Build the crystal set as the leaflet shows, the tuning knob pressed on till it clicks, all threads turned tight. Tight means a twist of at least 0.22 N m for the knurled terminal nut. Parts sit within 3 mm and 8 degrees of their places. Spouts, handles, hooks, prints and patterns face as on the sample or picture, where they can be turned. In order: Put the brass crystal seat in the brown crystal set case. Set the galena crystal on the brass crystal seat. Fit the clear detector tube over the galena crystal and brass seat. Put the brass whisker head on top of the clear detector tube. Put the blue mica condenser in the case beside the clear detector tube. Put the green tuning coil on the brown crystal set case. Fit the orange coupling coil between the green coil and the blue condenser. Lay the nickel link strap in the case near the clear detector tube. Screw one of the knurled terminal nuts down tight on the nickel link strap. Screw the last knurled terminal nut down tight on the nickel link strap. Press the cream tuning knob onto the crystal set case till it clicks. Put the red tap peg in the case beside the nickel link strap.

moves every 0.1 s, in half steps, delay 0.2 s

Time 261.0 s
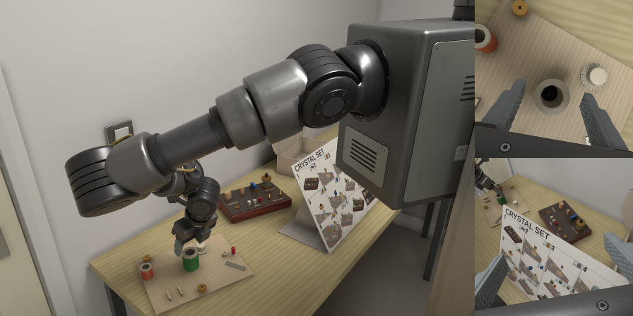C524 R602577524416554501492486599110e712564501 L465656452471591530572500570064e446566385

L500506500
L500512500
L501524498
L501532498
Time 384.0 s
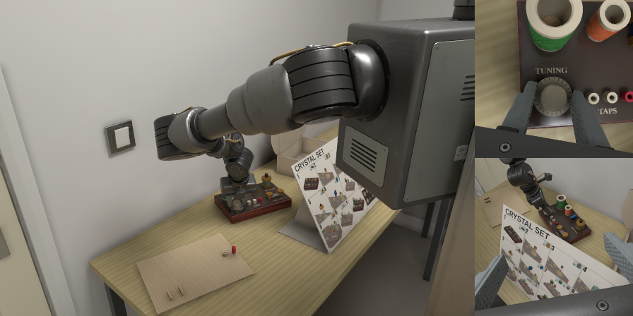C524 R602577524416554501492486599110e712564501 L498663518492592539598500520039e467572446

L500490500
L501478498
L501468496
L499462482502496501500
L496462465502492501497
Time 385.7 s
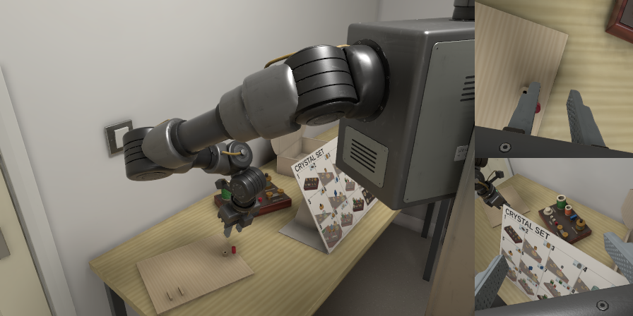C524 R602577524416554501492486599110e712564501 L495659470478592532582500558032e455573425

L498504486
hold
hold
L502500501
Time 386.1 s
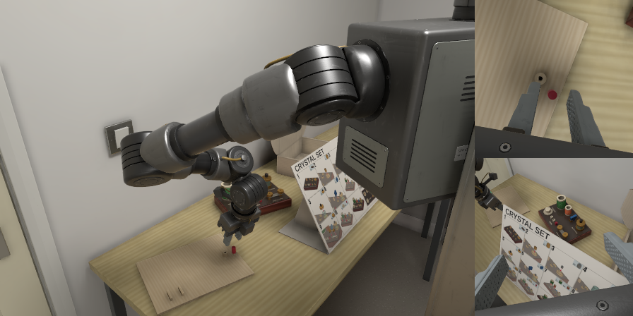C524 R602577524416554501492486599110e712564501 L495660464477592531579499562032e454574422

hold
L500504500
L500508500
L501516498
L503522500
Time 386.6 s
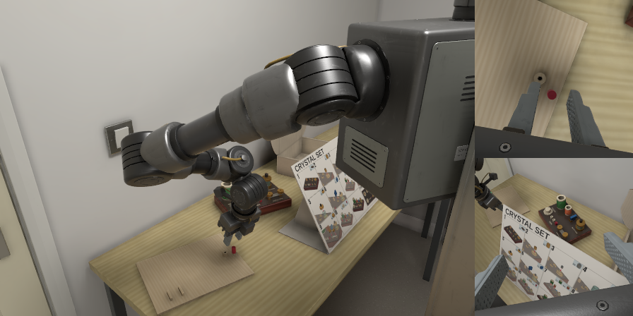C524 R602577524416554501492486599110e712564501 L495661464477592530579499562032e455574422

L503526500
L503526500
L502520501
L500512500
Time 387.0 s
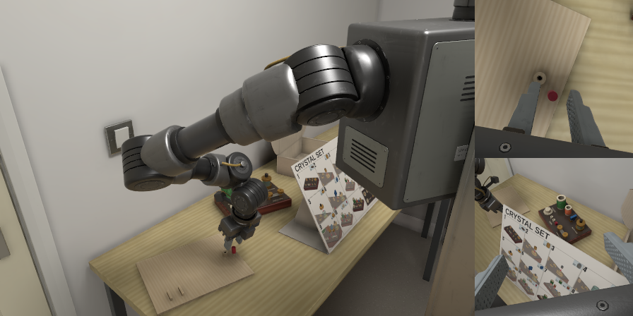C524 R602577524416554501492486599110e712564501 L495665464477592530579500562032e455576420

hold
L501502498
hold
L500500500
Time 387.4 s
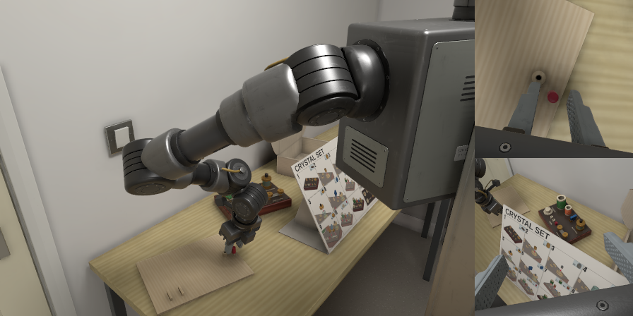C524 R602577524416554501492486599110e712564501 L496668464477592530579499562032e455577419

L499500502500500500468
hold
hold
hold
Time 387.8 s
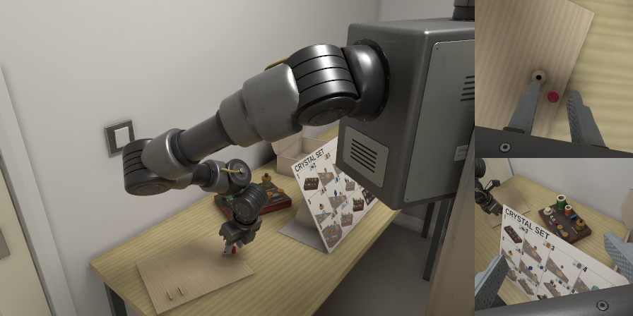C524 R602577524416554501492486599110e712564501 L495668464477592530579499562024e455577419

hold
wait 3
L501494498
L500486500
L501474506
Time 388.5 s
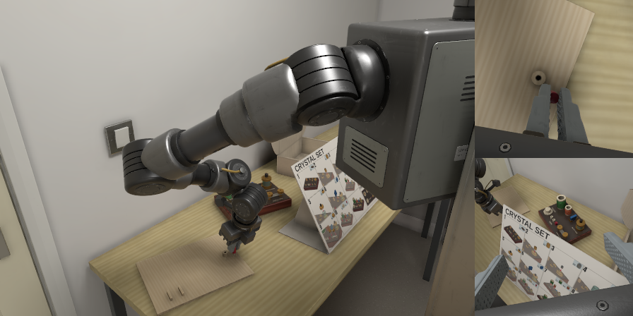C524 R602577524416554501492486599110e712564501 L496668464477592530579499562010e455577419

L505464514499504502500
L512458534499512502500e505480544
L518454556502520501500e509476549
L525460581502526501500e512478554
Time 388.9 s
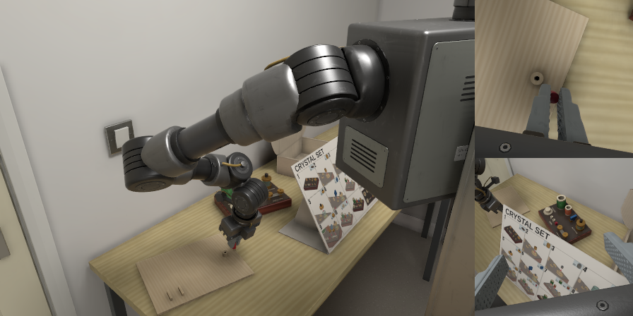C524 R602577524416554501492486599110e712564501 L496663465477592531579499561010e455576422

L530466597500532500500
L532470611500536500500
L535472613500538500500
L538478616502538501500
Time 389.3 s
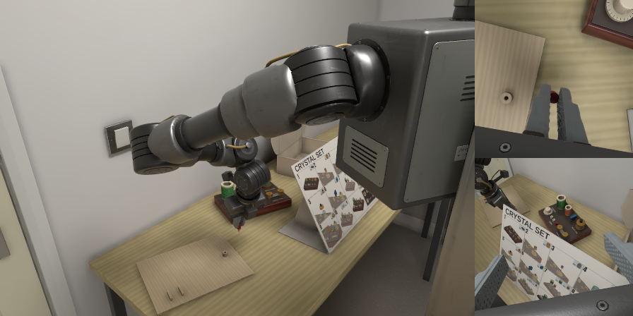C524 R602577524416554501492486599110e712564501 L501654483483592535590500544010e459571435

L540484614500536500500
L543494609500536500500
L546500606501536498500
L544510592500534500500
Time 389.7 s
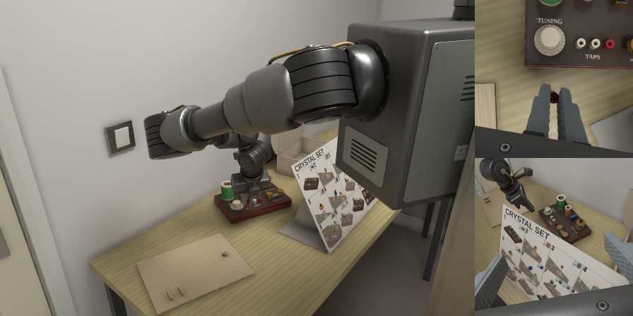C524 R602577524416554501492486599110e712564501 L509651506492592538598500519010e466569447

L538514576500528500500
L529514551500518500500
L520510530501510498500
L509504512
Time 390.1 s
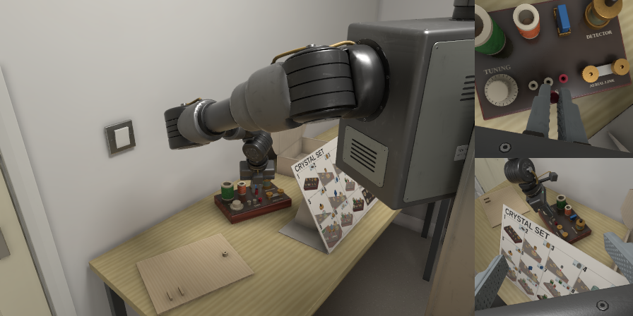C524 R602577524416554501492486599110e712564501 L517652523500593538600500499010e473569455

L502502501502502501500
L498500499
hold
hold
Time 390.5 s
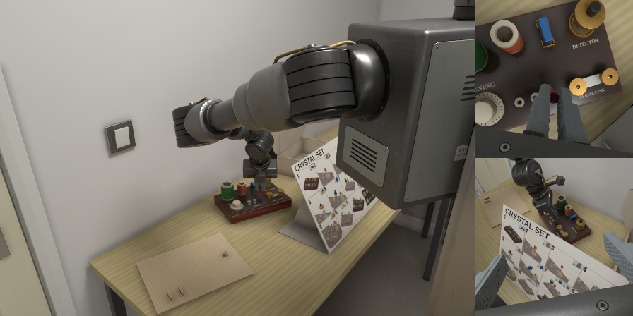C524 R602577524416554501492486599110e712564501 L519654527502592538600500494010e476569458

L500502500
L500506500
L500512500
L500516500
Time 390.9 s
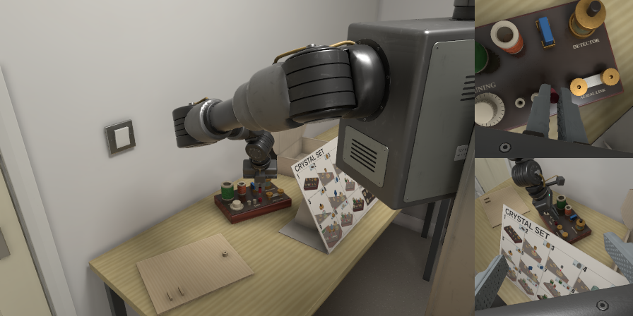C524 R602577524416554501492486599110e712564501 L519654527502592538600500494010e476570458

L500518500
L500518500
L500518500
L500518500
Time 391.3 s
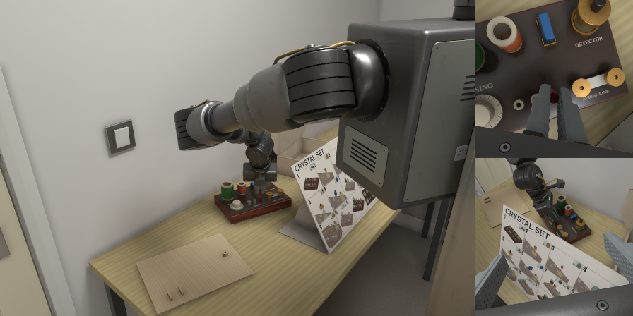C524 R602577524416554501492486599110e712564501 L519657527502592538600500494010e477571457

L499524502
L499528502
L498530503
L498532503
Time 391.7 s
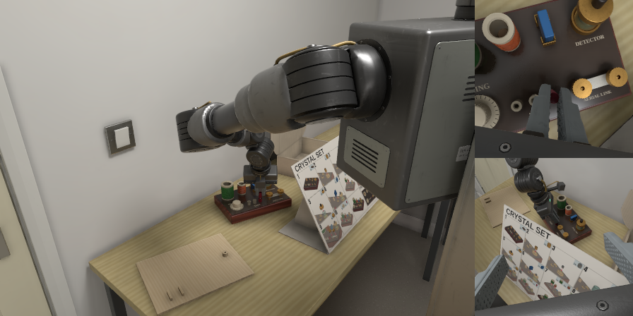C524 R602576523416554501492486599110e712564501 L520659527502592539600501494010e478572457

L496530505
L496530505
hold
L498524503
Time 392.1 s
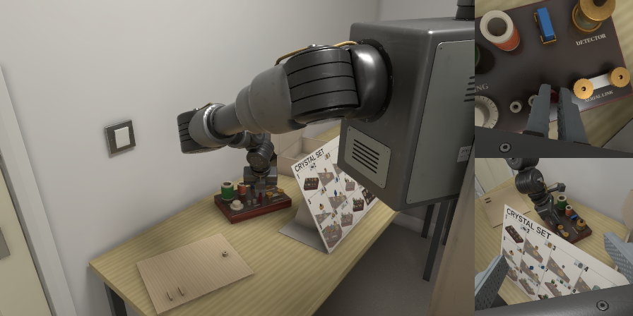C524 R603576523416554501492486599110e712564501 L520660527502592539600500494010e478573457

L498518503
L497512500
L497506500
L497504500
hold
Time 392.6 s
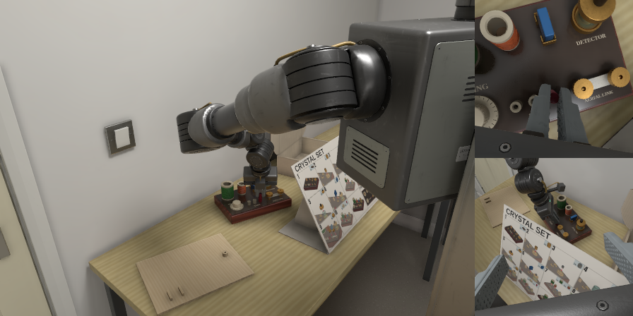C524 R602577524416554501492486599110e712564501 L520660527502592539600500494010e478573457

hold
L499502502498500499513
hold
hold
hold
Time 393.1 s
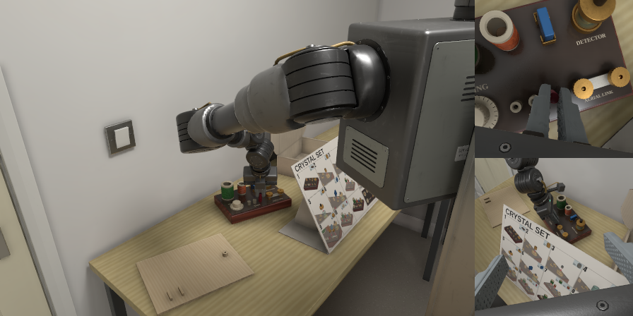C524 R602577524416554501492486599110e712564501 L520660527503592538600500493010e478573457

L500498500
hold
hold
hold
